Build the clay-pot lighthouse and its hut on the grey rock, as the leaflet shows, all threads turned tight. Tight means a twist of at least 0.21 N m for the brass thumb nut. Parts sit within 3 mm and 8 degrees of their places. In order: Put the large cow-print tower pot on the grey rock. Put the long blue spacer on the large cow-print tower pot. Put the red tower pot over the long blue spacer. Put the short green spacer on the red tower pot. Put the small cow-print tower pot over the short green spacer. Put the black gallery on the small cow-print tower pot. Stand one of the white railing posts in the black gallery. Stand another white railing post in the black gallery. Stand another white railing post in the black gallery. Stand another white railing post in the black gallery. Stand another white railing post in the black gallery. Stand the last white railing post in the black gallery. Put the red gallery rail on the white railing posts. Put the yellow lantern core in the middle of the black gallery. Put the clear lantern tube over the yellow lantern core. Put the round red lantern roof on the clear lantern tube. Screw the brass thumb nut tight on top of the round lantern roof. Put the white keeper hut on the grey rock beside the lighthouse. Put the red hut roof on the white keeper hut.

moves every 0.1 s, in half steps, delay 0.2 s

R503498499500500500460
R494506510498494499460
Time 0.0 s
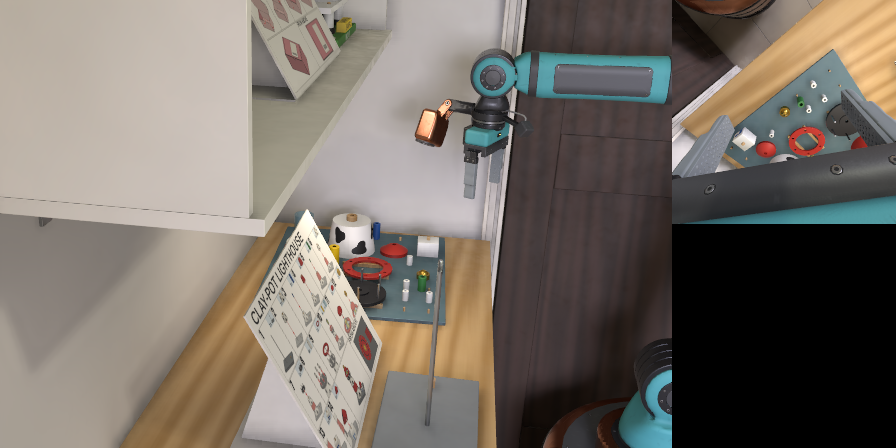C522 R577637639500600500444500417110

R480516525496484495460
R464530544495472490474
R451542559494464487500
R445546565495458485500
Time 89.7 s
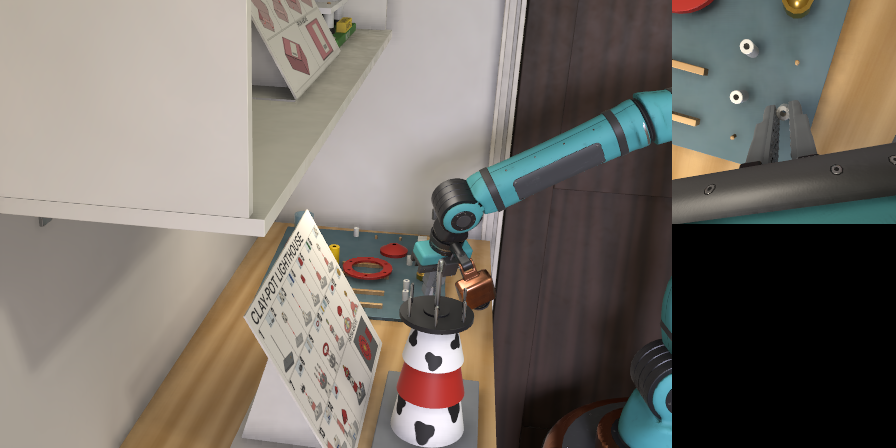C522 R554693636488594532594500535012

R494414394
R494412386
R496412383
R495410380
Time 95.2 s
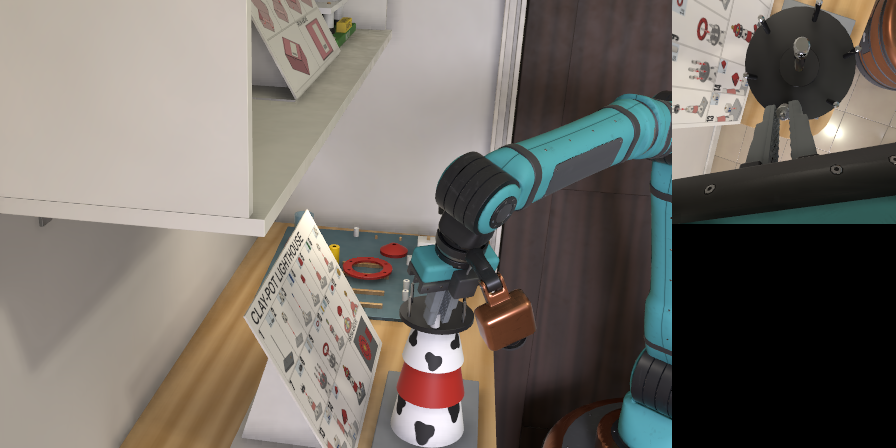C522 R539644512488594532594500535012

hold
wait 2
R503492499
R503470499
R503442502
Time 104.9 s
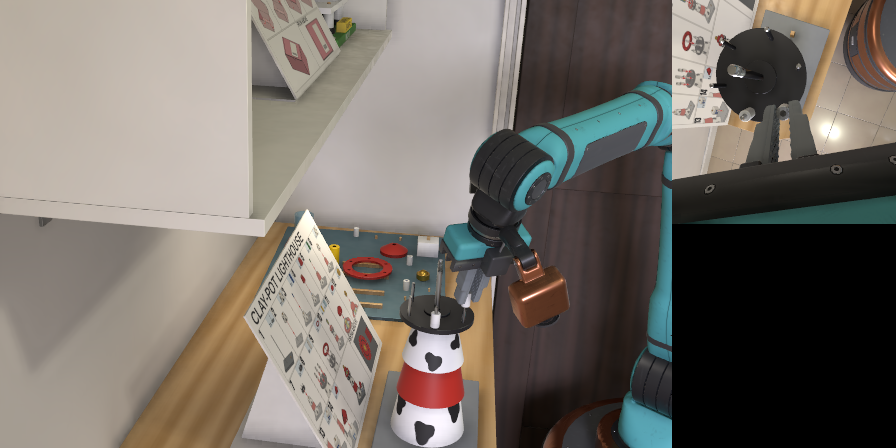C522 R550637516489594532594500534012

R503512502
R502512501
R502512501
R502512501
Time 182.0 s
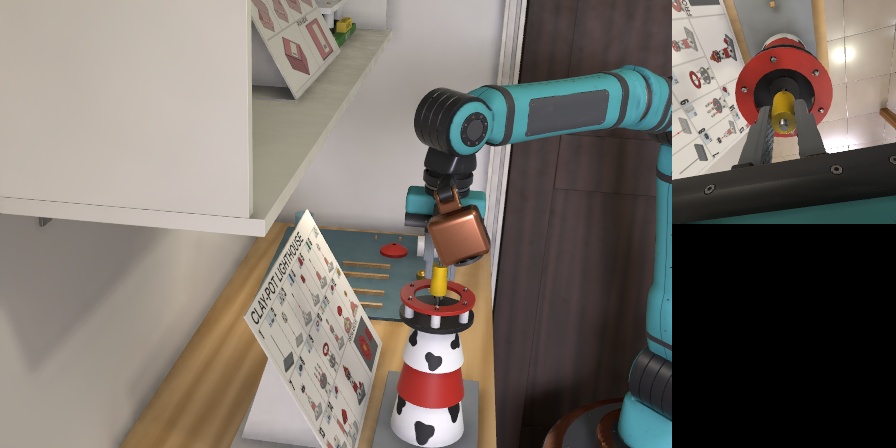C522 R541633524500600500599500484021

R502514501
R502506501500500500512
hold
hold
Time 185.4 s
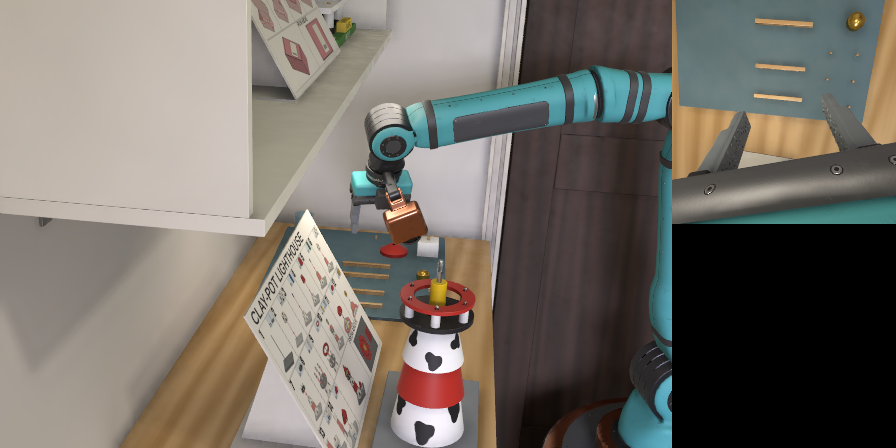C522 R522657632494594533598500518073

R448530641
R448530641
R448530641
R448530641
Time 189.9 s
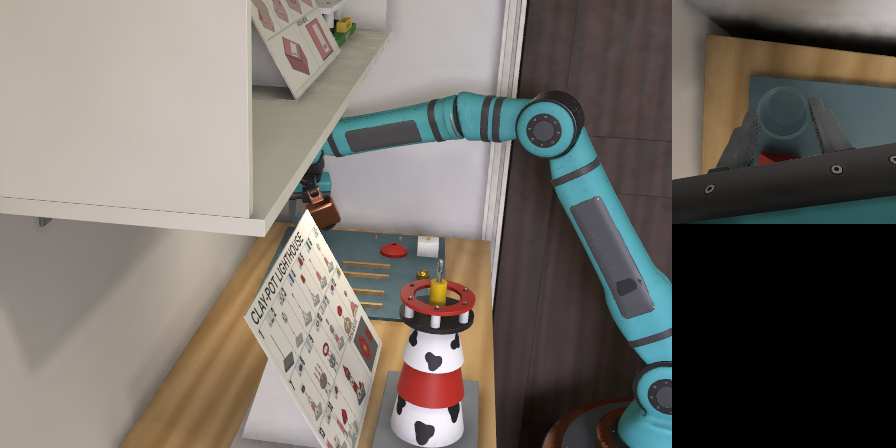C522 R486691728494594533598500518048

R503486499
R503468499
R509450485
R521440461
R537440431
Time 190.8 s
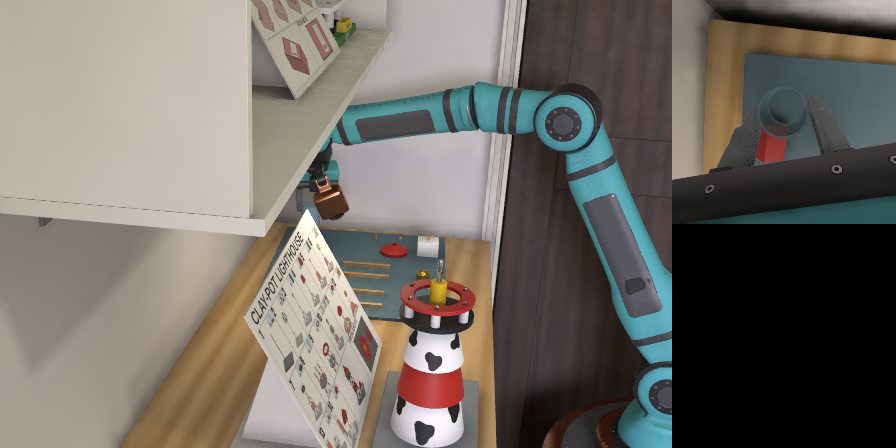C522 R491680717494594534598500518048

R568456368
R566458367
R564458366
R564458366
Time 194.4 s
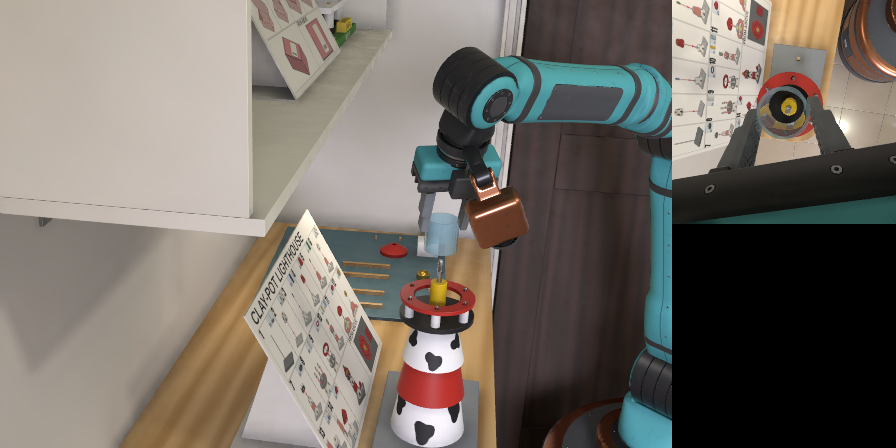C522 R541614525494594534598500518048

hold
hold
R503502499
hold
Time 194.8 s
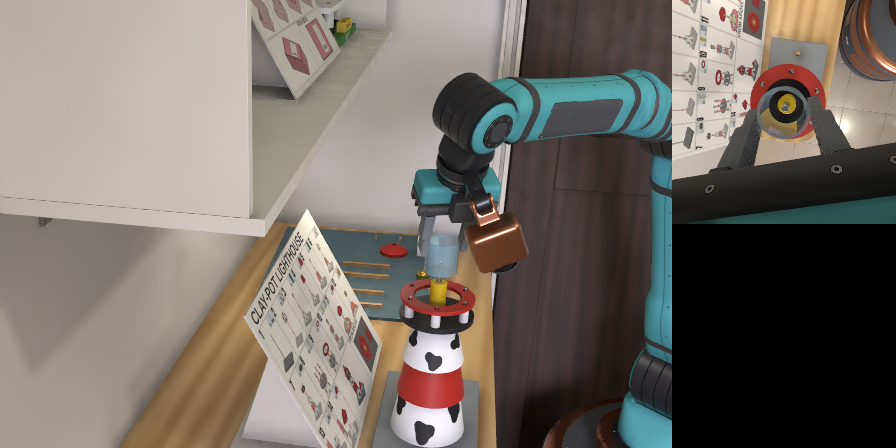C522 R541621524494594534598500518048

hold
hold
R503514502
R503534502
R502552501
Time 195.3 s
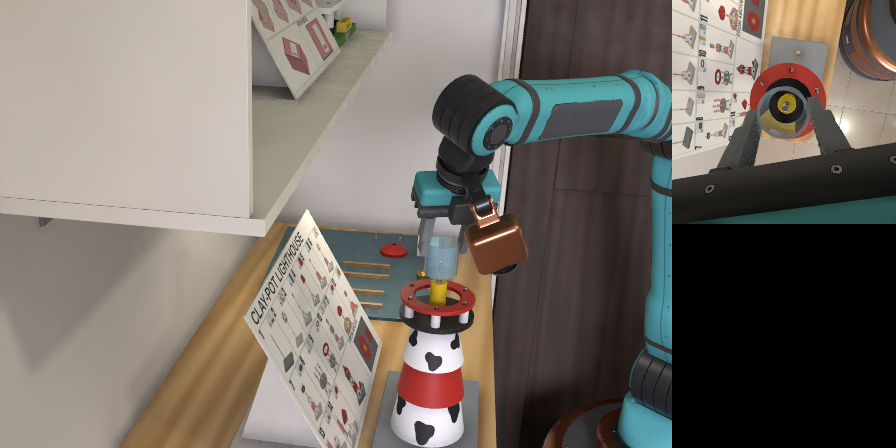C522 R541621524494594534598500518048

R502562501
R503560499497500501500
R504554500
R504542500
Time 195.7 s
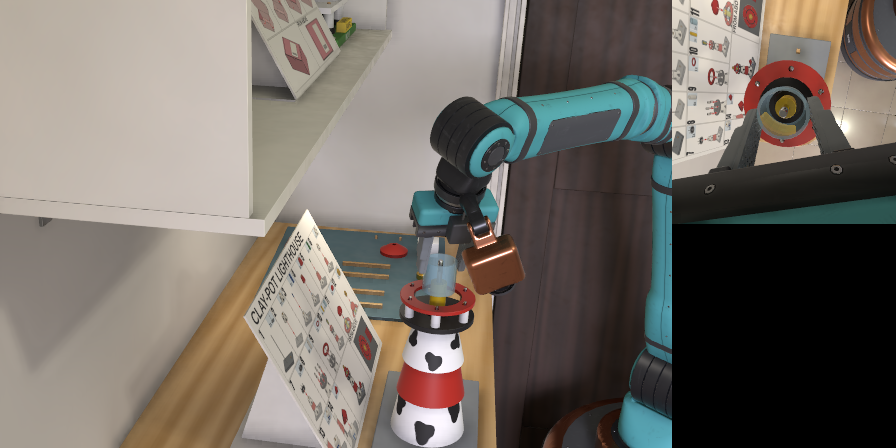C522 R541630524494594534598500518048

R503530502
R502516501
R502506501500500500510
hold
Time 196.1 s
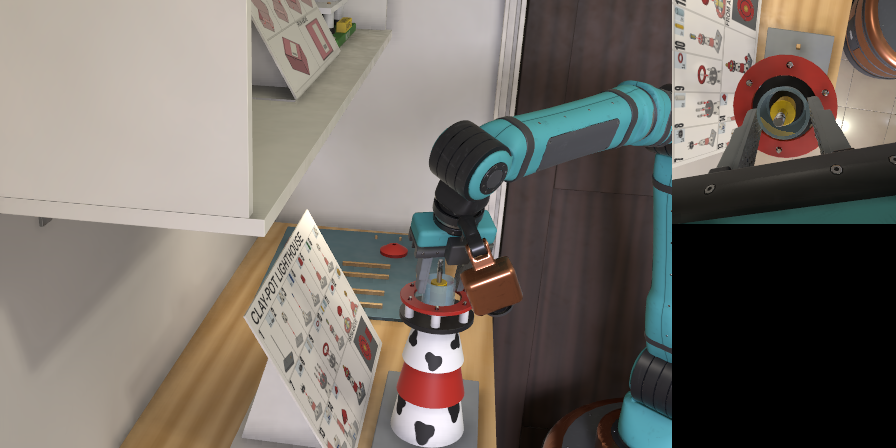C522 R541637524494594533598500518048

hold
hold
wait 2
R504478500
R503460502
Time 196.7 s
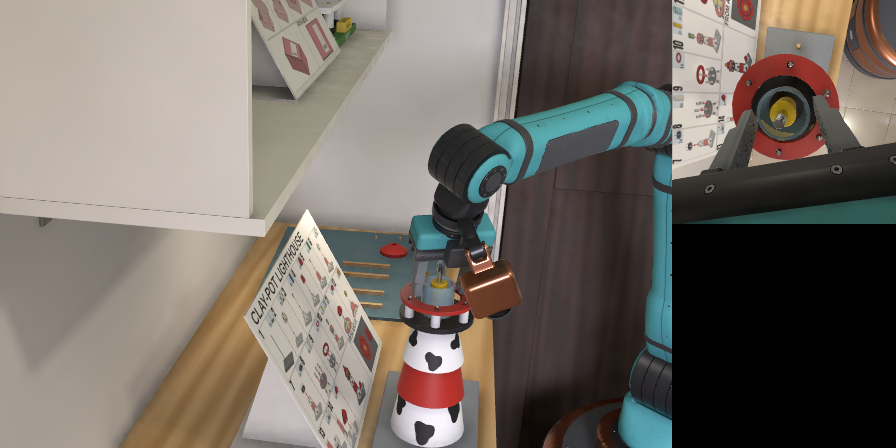C522 R541638524494594533598500518058

R503454514499498502500
R501462529
R503478560500494500500
R502492590500492500500
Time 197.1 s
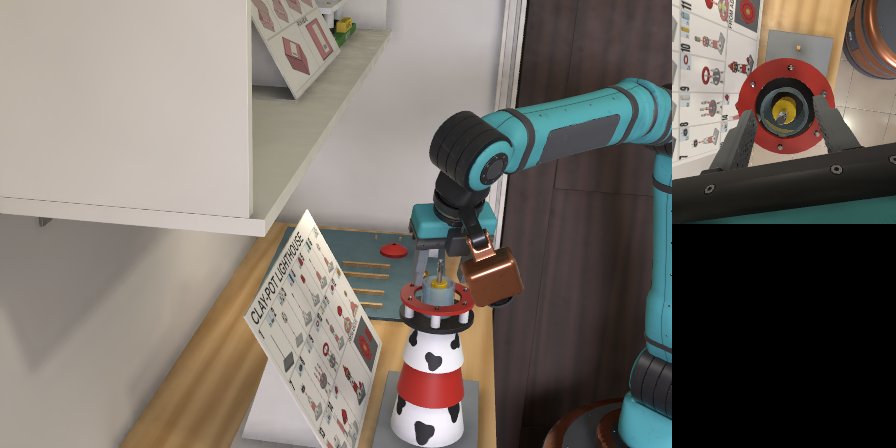C522 R541633525494594532598500518058

R502502618500488500500
R502508632500486500500
R503514639502486501500
R502518641502486501500
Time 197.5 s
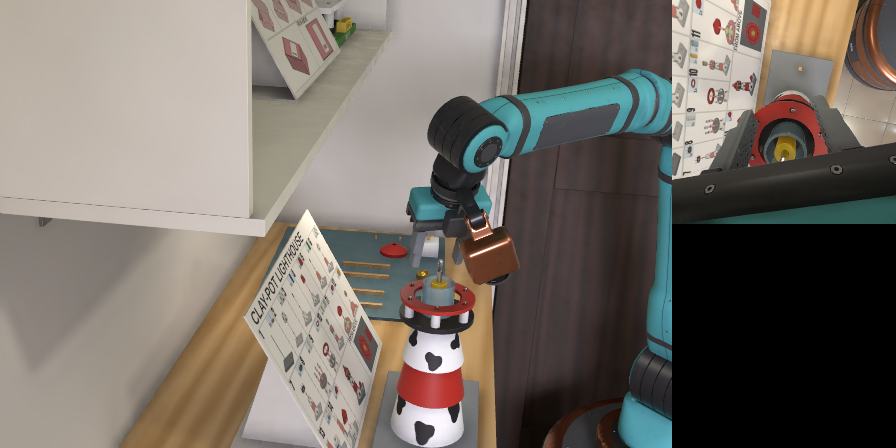C522 R541632539492594532597500523058

R501520643502484501500
R501522643502484501532
R501526643502484501500
R502528641502484501500
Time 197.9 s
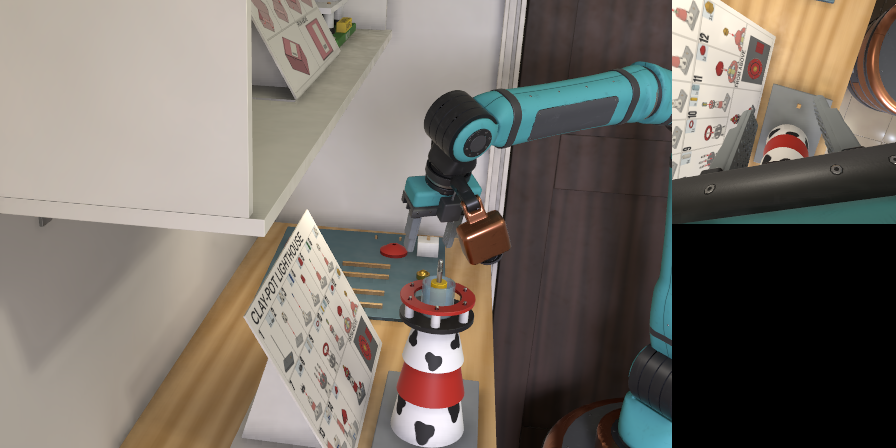C522 R540635561490594531595500531058

R502530641500482500500
R503532639500482500500
R503536639500482500500
R501540638502484501500
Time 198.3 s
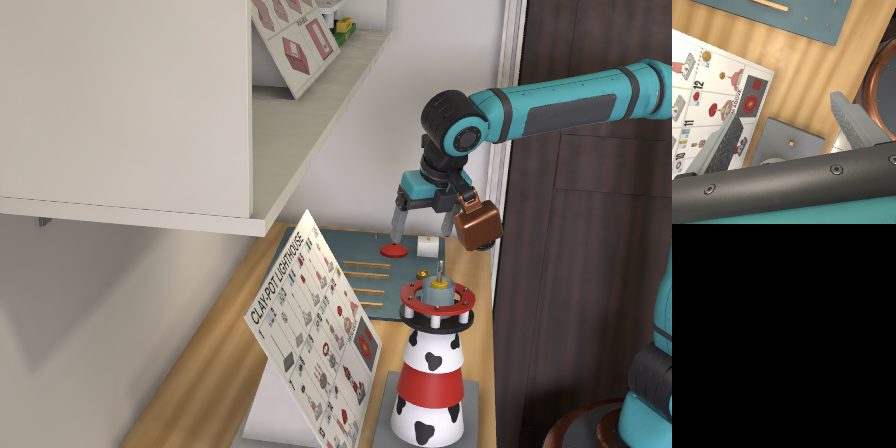C522 R540640584487594530592500540090

R502544637502484501500
R502546637502484501500
R502548637502482501500
R502550637502482501500
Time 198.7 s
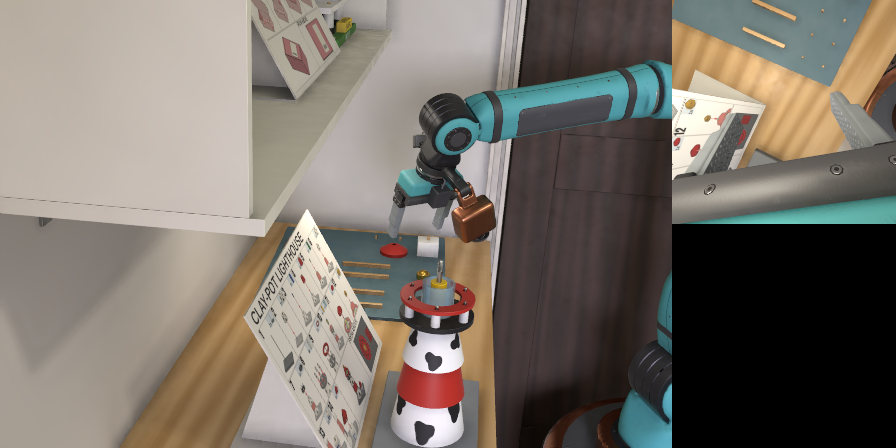C522 R540647606484594529587500549090

R501552634502484501500
R501552634502486501500
R501552634502486501500
R500552635502486501500
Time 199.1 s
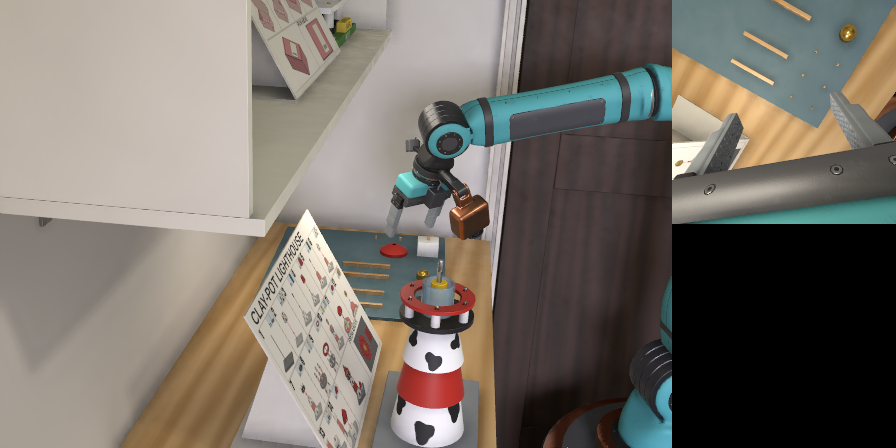C522 R540655627481594528582500557090

R502552637502486501500
R500552635500488500500
R500552635
R499554637
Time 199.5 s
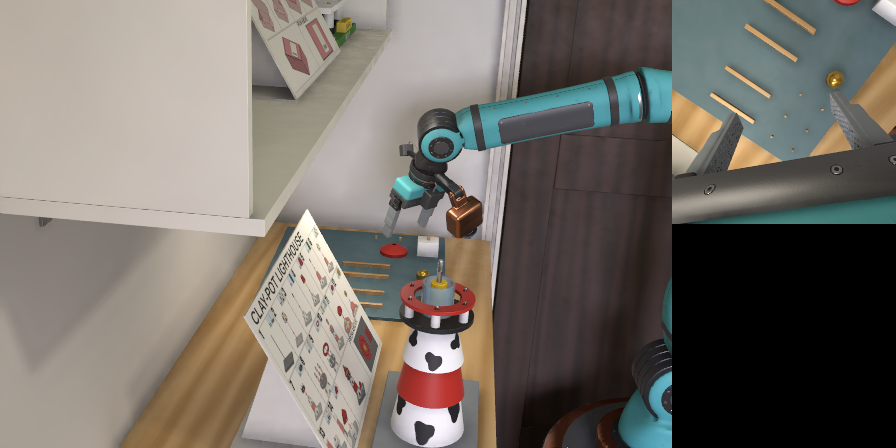C522 R540664649478594526577500563090

R499554637
R499554637502500501500
R500556635
R501556634
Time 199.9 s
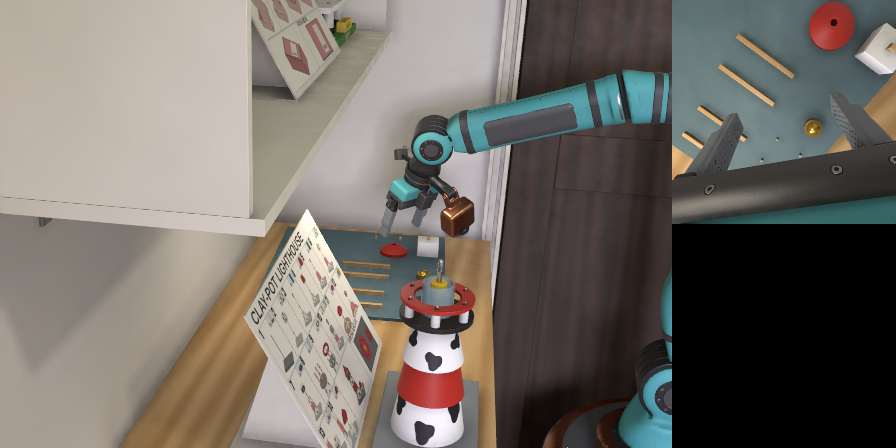C522 R540673670478594525576500565090

R501558627
R499558614
R500554586
R500544558
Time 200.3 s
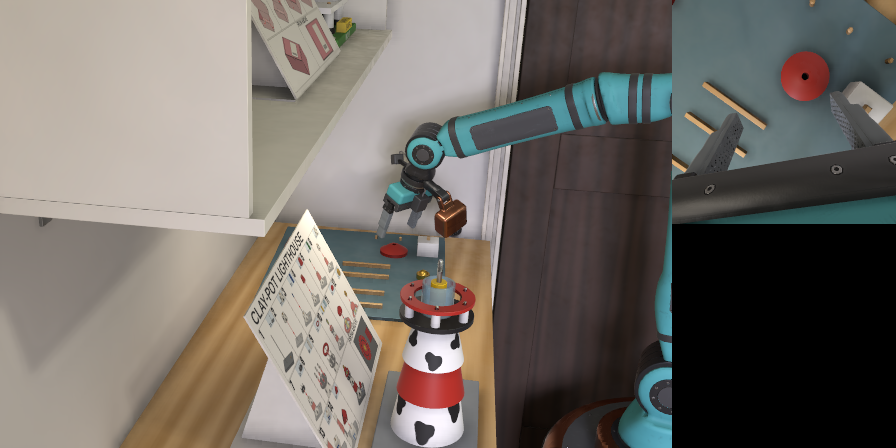C522 R540682691478594525576500566090

R500528531
hold
hold
hold
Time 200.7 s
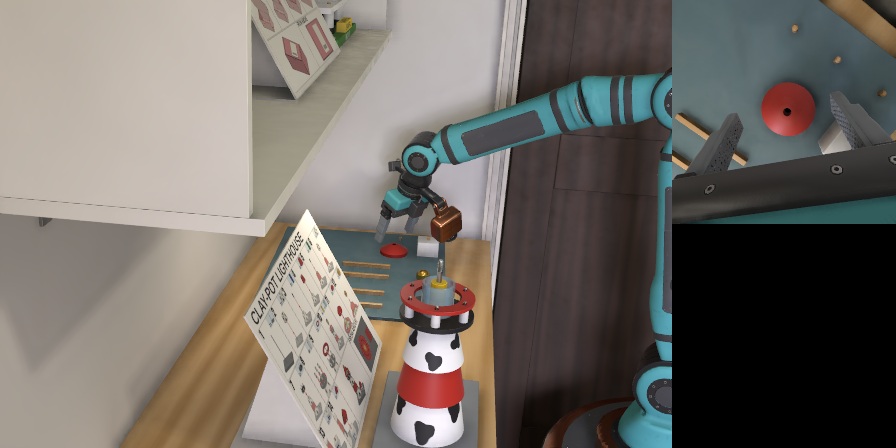C522 R539689701478594525576500565090

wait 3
R501498498
hold
hold
R501510498500500500492
R501524498
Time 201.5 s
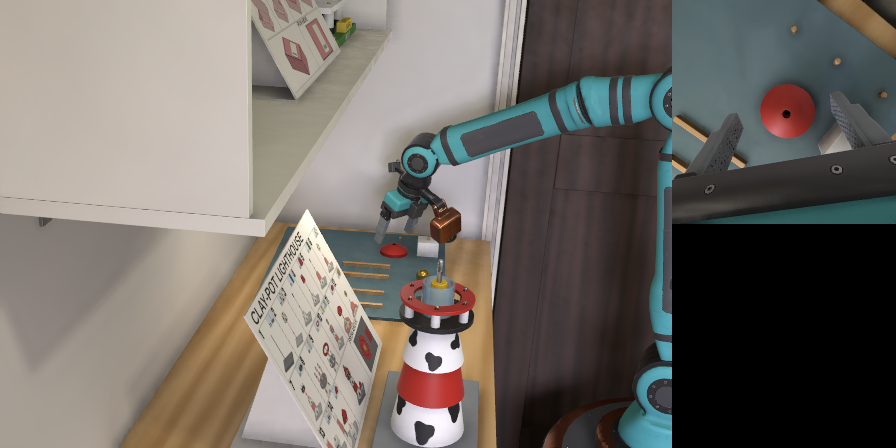C522 R539690701478594526576500565090

R501536498
R501540498
R501536498
R501526498
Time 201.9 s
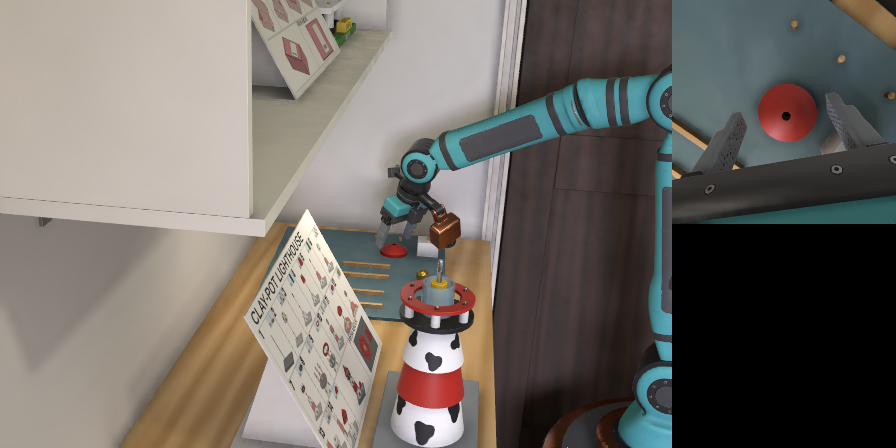C522 R539694701478594526576500565082

R503516499
hold
hold
hold
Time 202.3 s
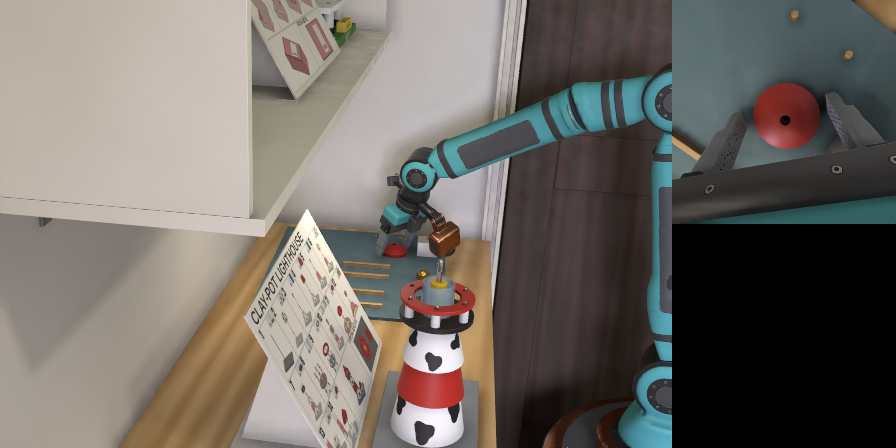C522 R539698701478594526576500565082

R500498500500500500460
R500498500500500500460
R501498498500500500460
R501498498500500500490
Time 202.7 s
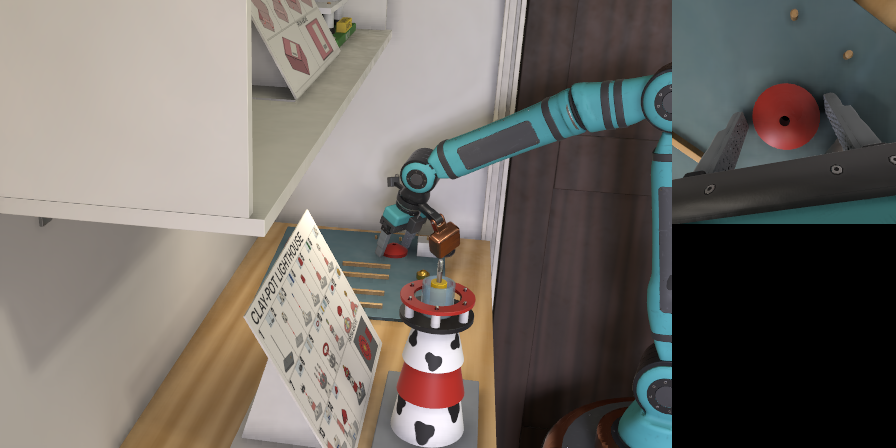C522 R539699701478594526576500565067

R503488499500500500490
R503470499500500500490
R502454489
R503448472
R502444445
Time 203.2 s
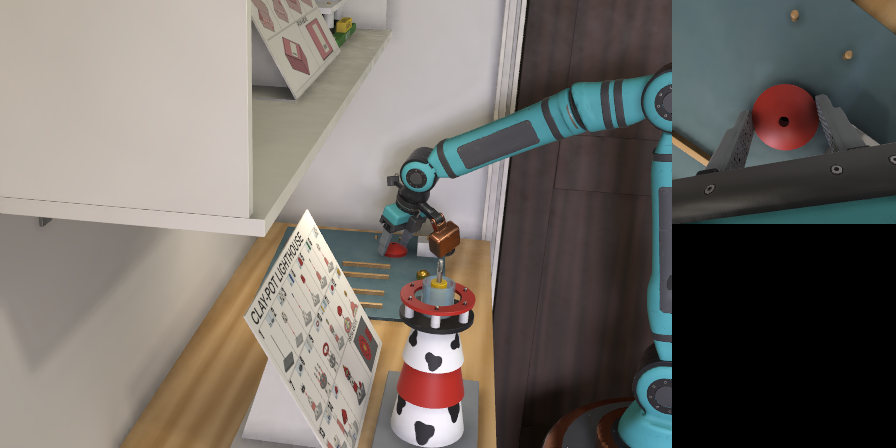C522 R539697701478594526576500565063

R502440415
R502434392
R501430377
R503430371
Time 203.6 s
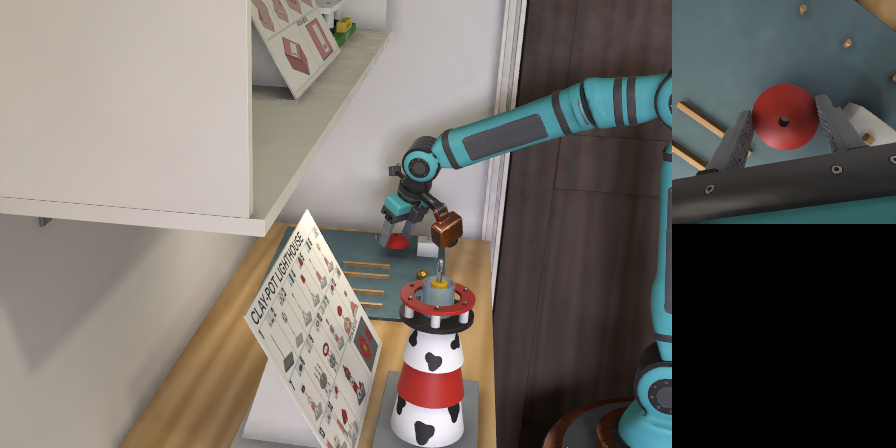C522 R539689694478594526576500565063

R502430368
R503430367
R502430368
R502430368
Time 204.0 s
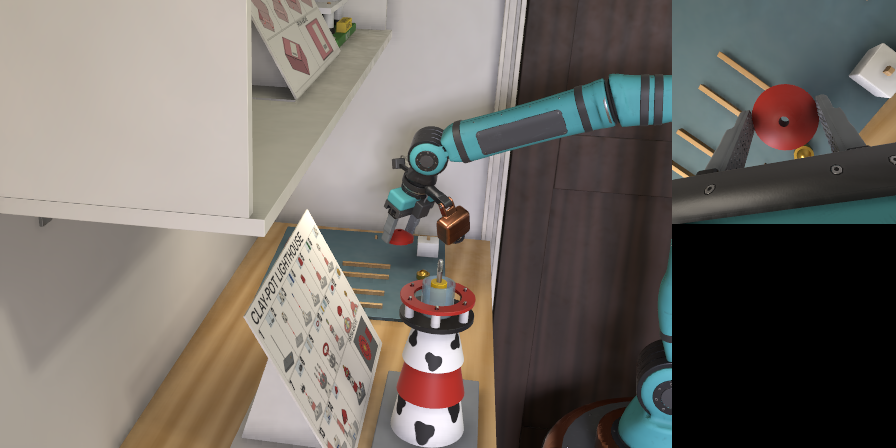C522 R539678674478594526576500565063

R502432368
R502430368
R502428368499500502500
R502428368
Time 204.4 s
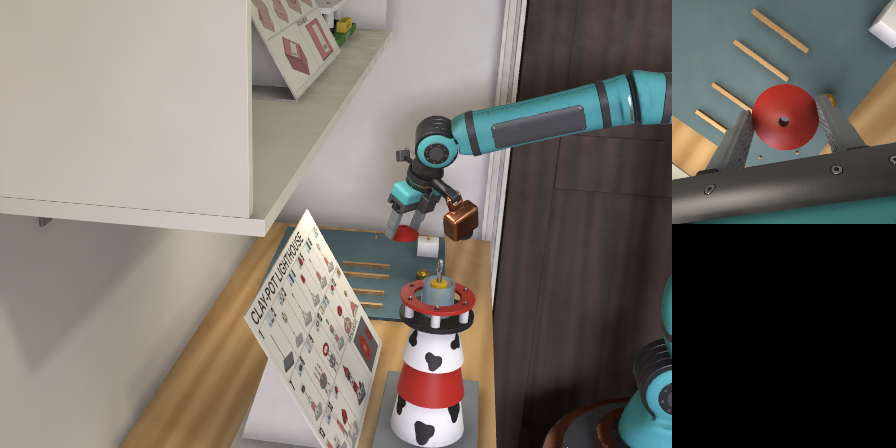C522 R539668653478594526576499565063

R502428368
R502428368
R502428368
R500426367
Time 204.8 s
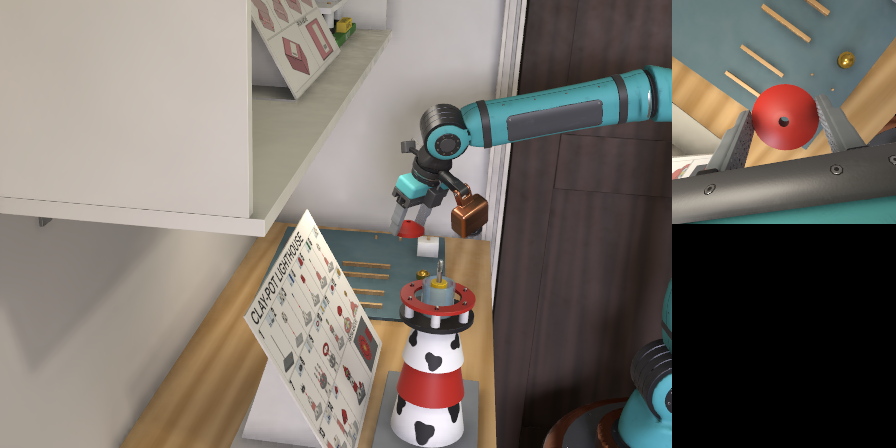C522 R539656632478594526576500565063

R499426369
R499428369
R502430368
R501432366
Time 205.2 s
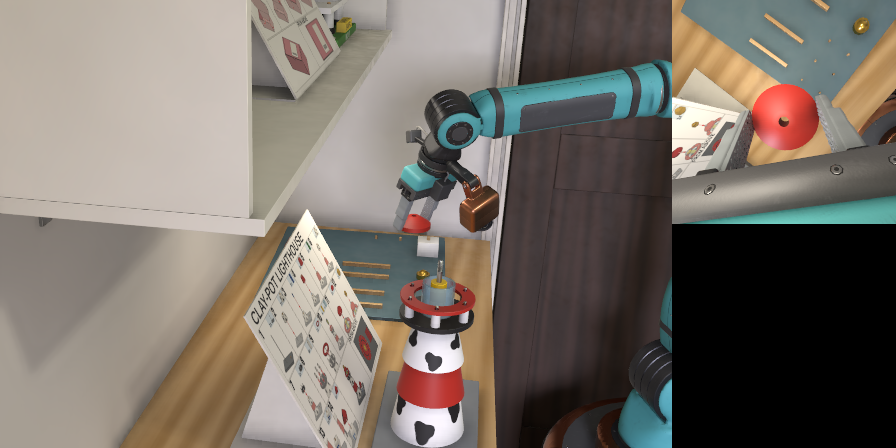C522 R539645611477594527576500565063

R501434366
R500436365
R502440364
R502446361
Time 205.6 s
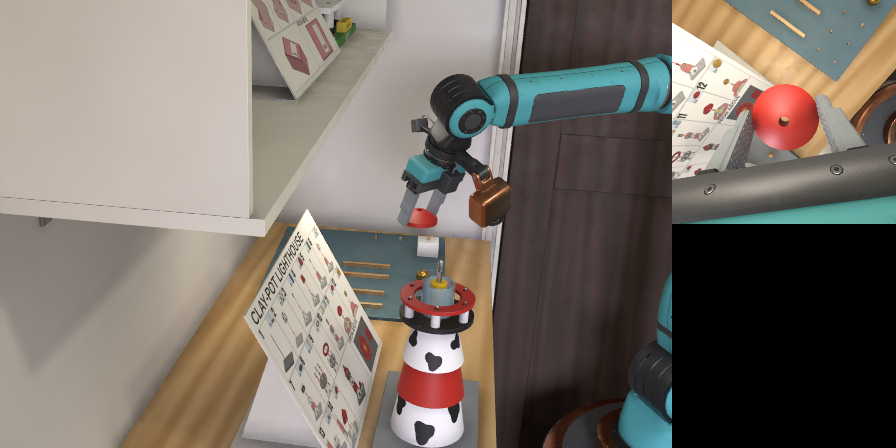C522 R539634590477594526576500565063

R503452359
R502456357
R503462355
R504468353
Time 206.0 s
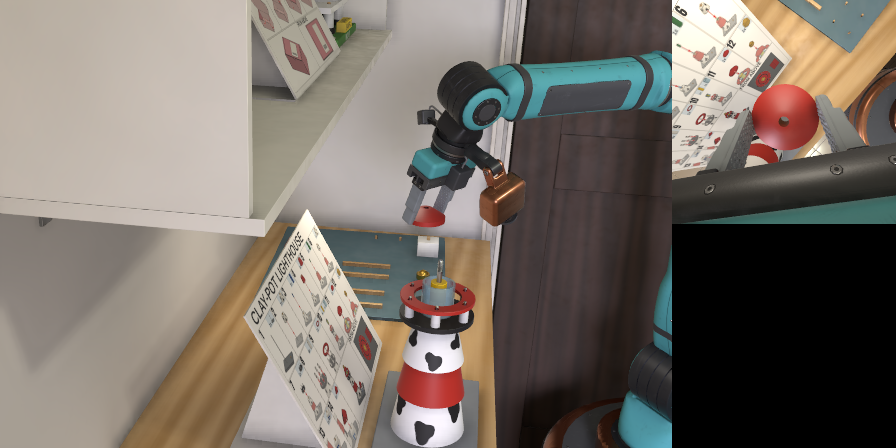C522 R539626568477594526576500565063

R504476353
R504484360
R506494370
R504504395
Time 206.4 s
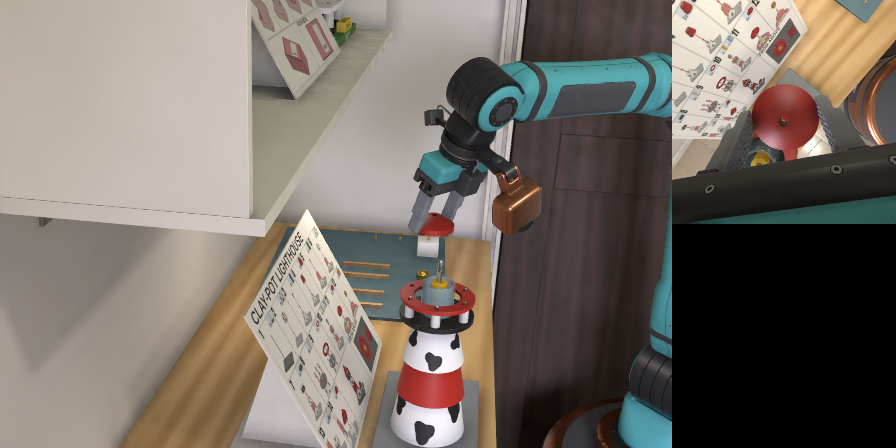C522 R539620545478594526576500565063

R504516428
R503516460
R503512483
hold
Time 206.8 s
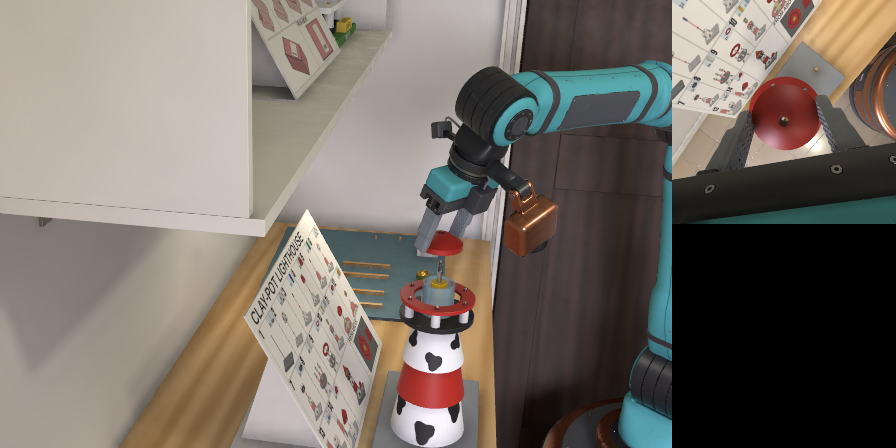C522 R540621527477594526576500565063

hold
hold
hold
hold
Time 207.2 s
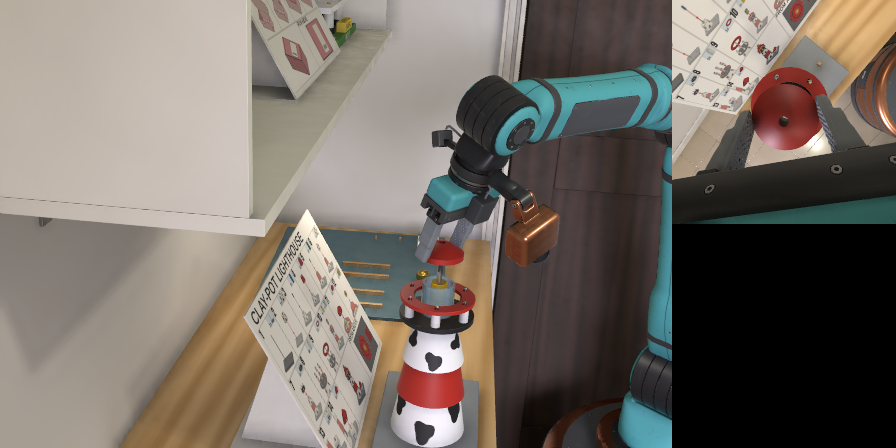C522 R540623525478594526576500565063

hold
hold
R505496503
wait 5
R503498499
R503502499
R503506499
R503508502
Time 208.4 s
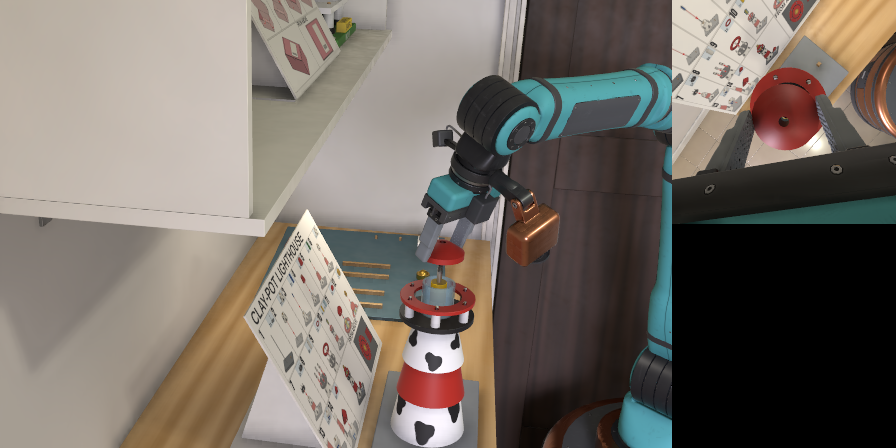C522 R540622525478594526576500565063

R503510502
R503510502
R503510499
R503510499
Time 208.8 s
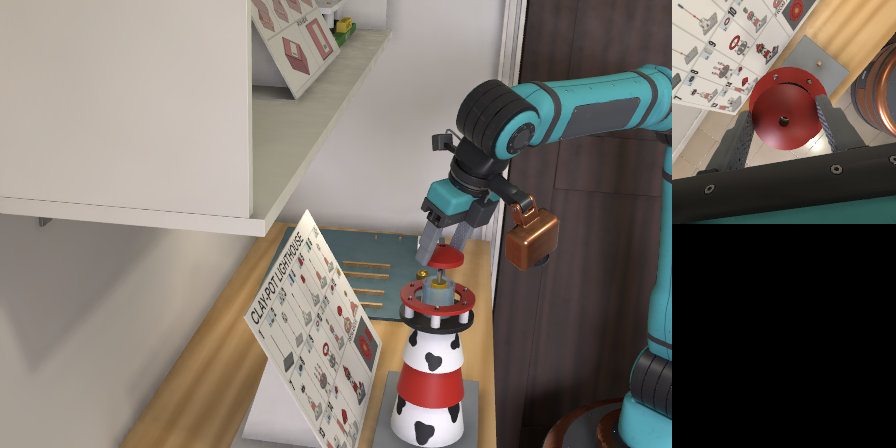C522 R540624525478594526576500565063

R503510499
R503512502
R503512502
R503512502
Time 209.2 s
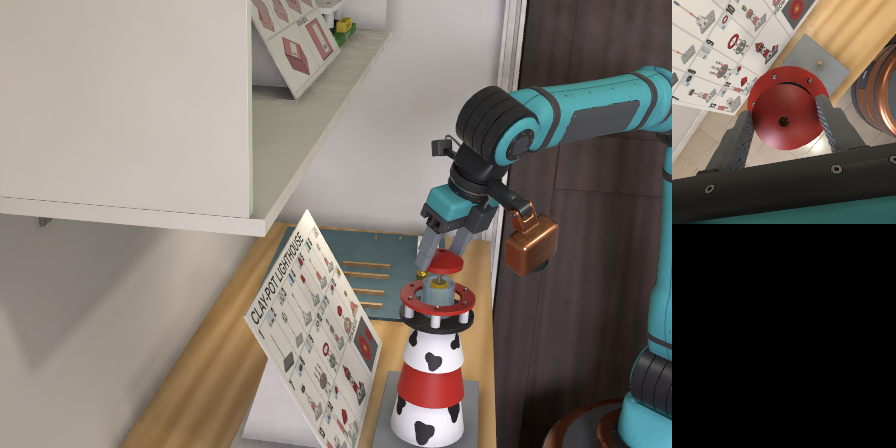C522 R540626525478594526576500565063

R503510499
R503510499
R503510499
R503512502
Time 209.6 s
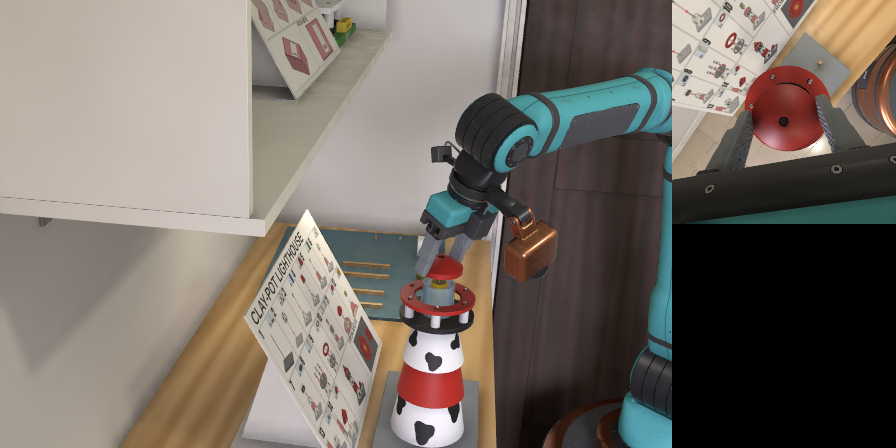C522 R540629525477594526576500565063

R503512502
R503512502
R503510499
R503508499
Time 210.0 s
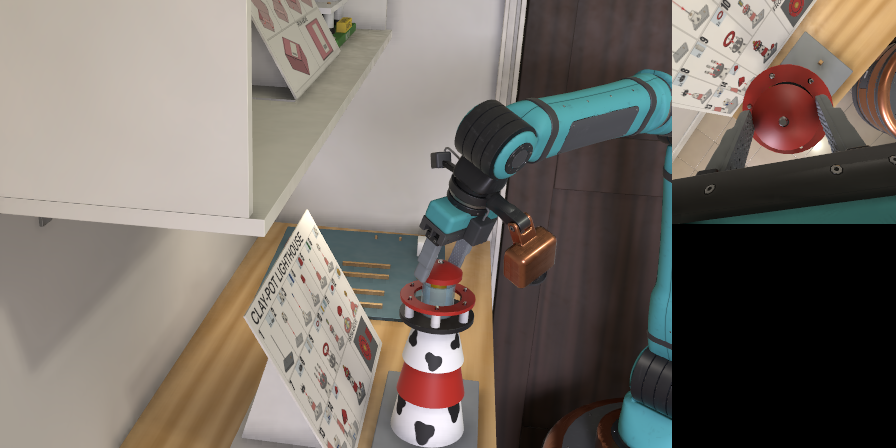C522 R540631525478594526576500565063

hold
hold
hold
hold
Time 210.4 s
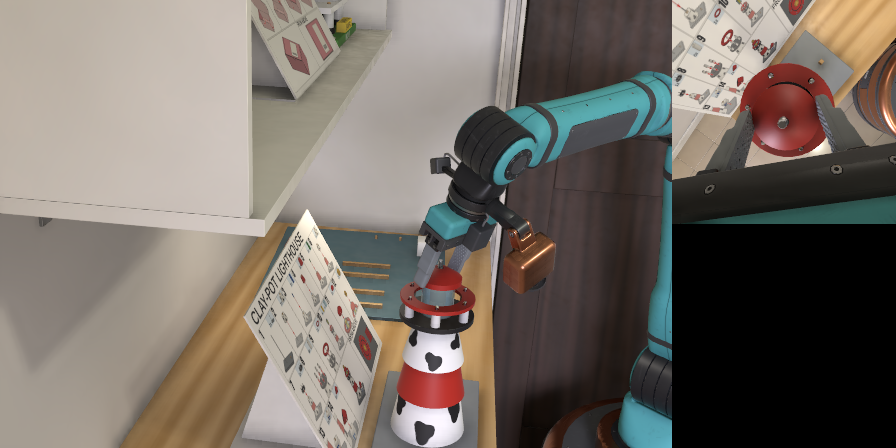C522 R540633525478594526576500565063

R502498501500500500512
hold
hold
R504496500
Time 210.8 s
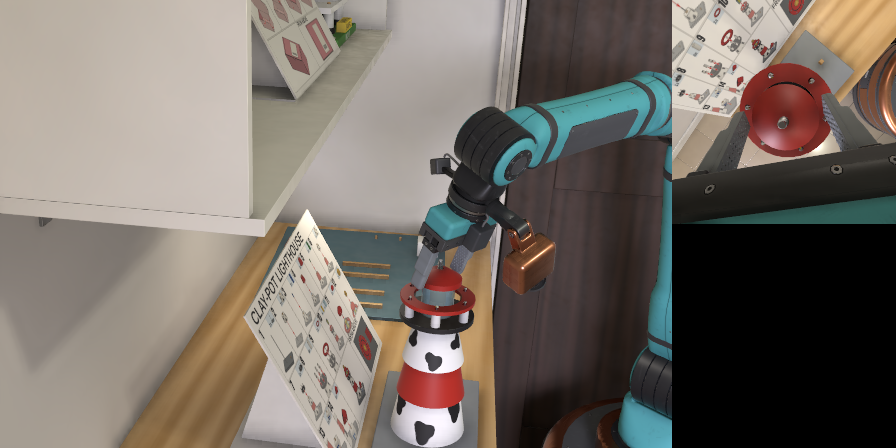C522 R540633525478594526576500565075

R504484500
R504464500
R504450505
R503452514
R505466538498500499500
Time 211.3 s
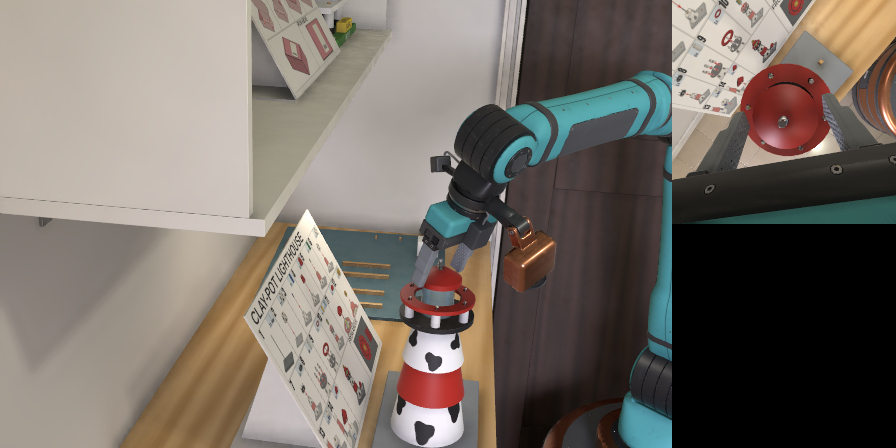C522 R540631525478594526576500565075

R507484567497500498500
R509500598494502494500
R510512623492502493500
R512522635492502493500
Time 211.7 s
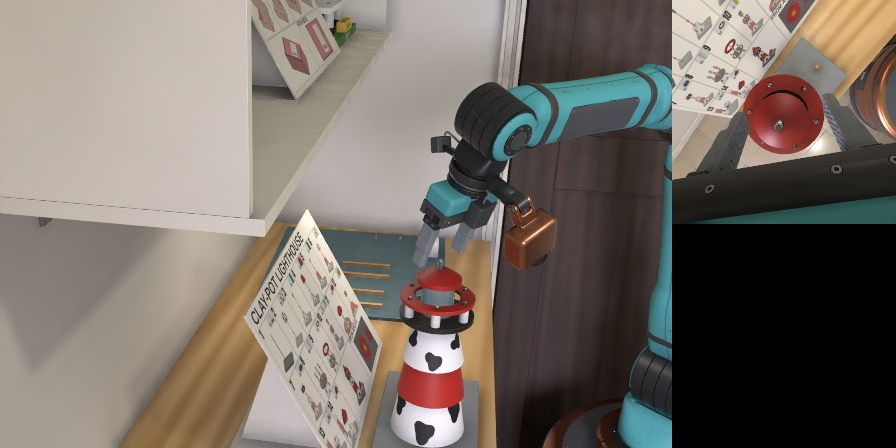C522 R540626530478594525576500565075

R514530639491502492500
R514534639491502492500
R514540639491502492500
R514544639491502492484
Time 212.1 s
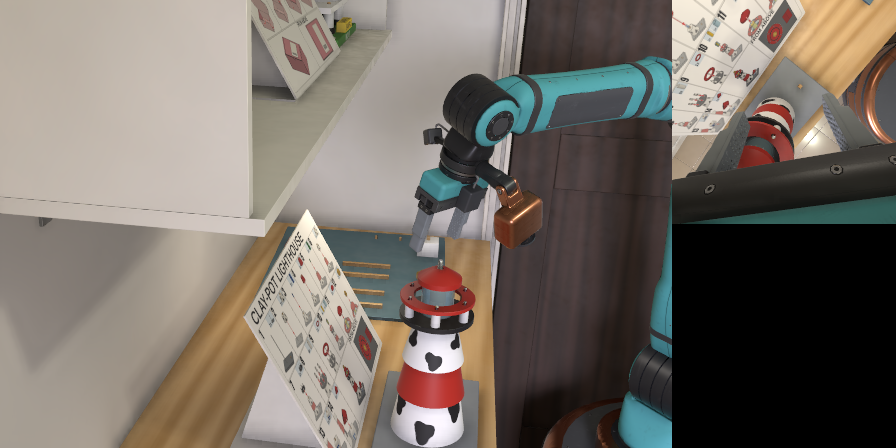C522 R541629550482596521577500564075

R515550638489502491500
R516554633489502491500
R516560633489502491500
R517562631489504491500
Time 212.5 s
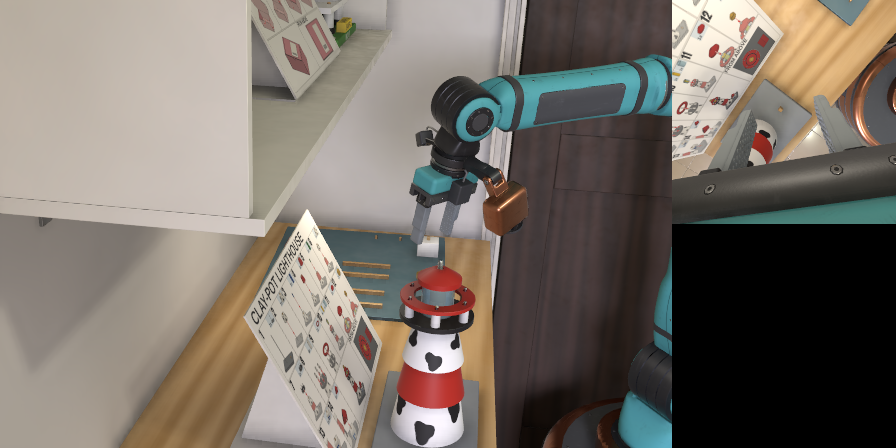C522 R543636572487598516577500564059

R518564630489504491500
R516566629491502492500
R517568627491502492500
R517568627491502492500
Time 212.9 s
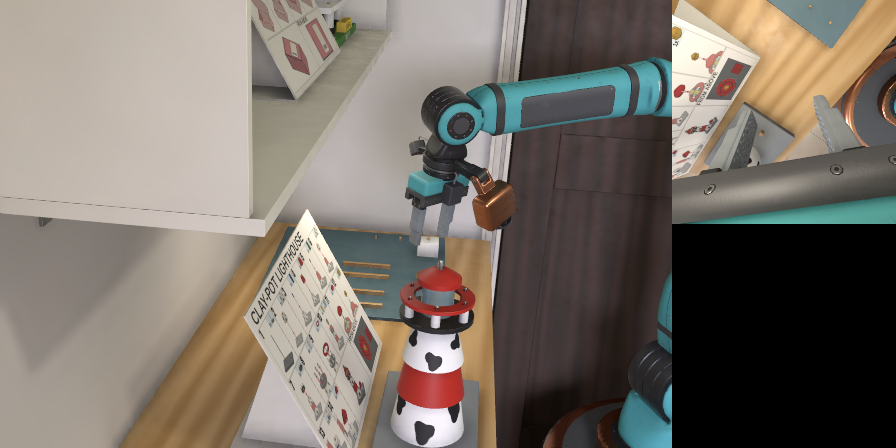C522 R545646593492599509578500562059

R519568628491502492500
R519568628492502493500
R519568628494502494500
R518570630496502495500
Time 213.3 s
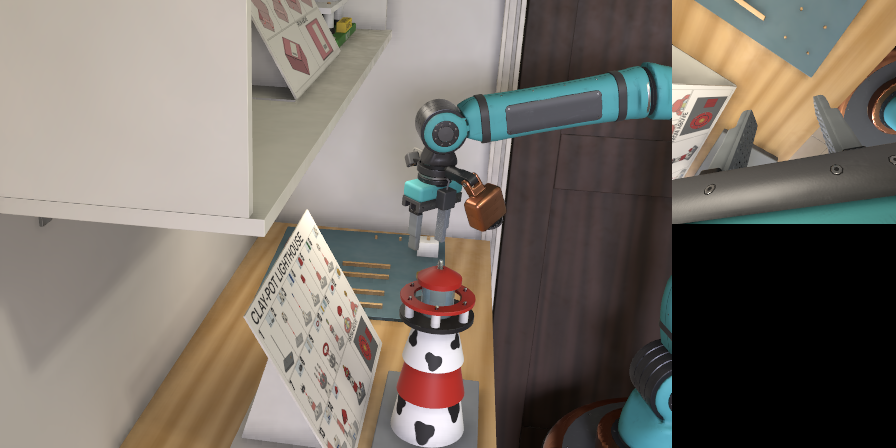C522 R547657613497600503579500562059

R518568630
R518570630
R519570628
R519572623
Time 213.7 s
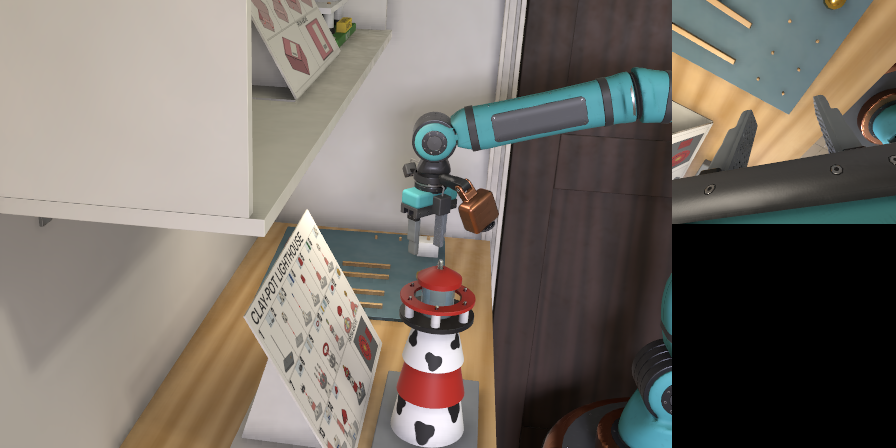C522 R550669634500600499579500561059

R517572615
R515566595
R510556569
R506540541
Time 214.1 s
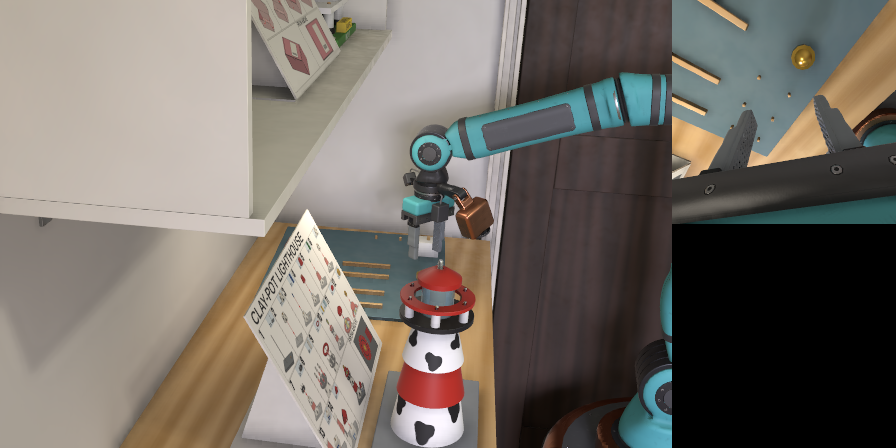C522 R553681654500600499579500561059

R503524518
hold
hold
hold
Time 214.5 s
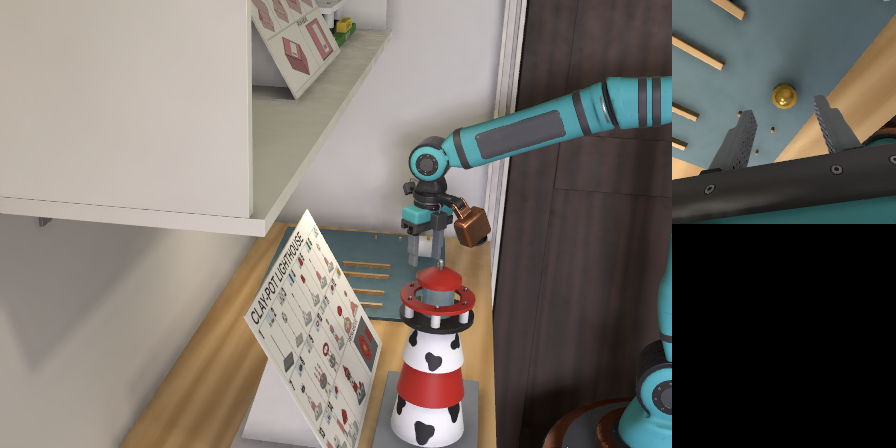C522 R554689663500600500579500561059

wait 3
R500498500
hold
hold
R501510498500500500486
R501524498
